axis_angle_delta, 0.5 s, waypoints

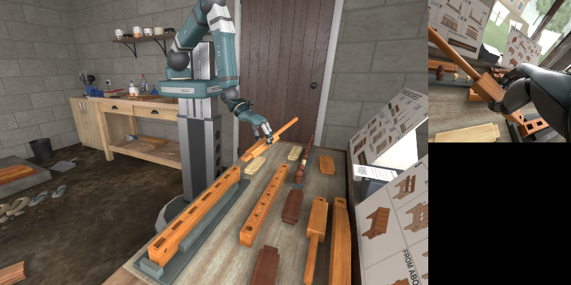R 214 521 922, -9 33 -94, 55 80 23, 35, tips 15 22 124, 22 71 125, 4 72 125. Base. Camera 961 738 1199, -81 -48 -34, -50 86 -2

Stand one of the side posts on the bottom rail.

position: 7.3 -3.7 5.2; rotation: 0.61 0.50 -0.61 42.9; gripper: 2.0; thumb: 0.2 1.8 -0.4; index: -0.1 -1.3 -0.3; middle: 0.0 -0.4 -0.1
base: 0.0 0.0 0.0
